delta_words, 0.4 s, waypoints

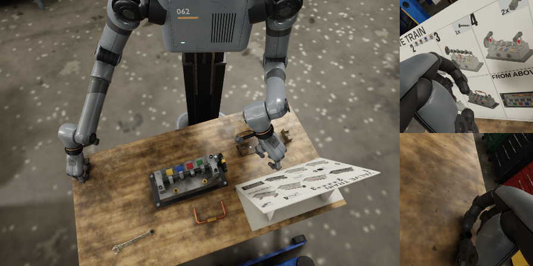R -511 1020 288, -1 100 -1, -15 -1 -99, 3, tips 17 31 107, 25 58 109, 6 44 75, -13 40 66. L 243 825 282, 1 100 -3, -76 2 65, 11, tips 17 -27 108, 26 -65 109, 6 -44 75, -13 -40 67. Base. Camera 1819, 0 90 43, 100 0 0

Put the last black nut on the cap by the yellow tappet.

R right 0 tipaway 0 close 3t501503499i500496498m500500498r500500498 L up 1 open 1t500501500i500500500m500500499r500500500 B500500500
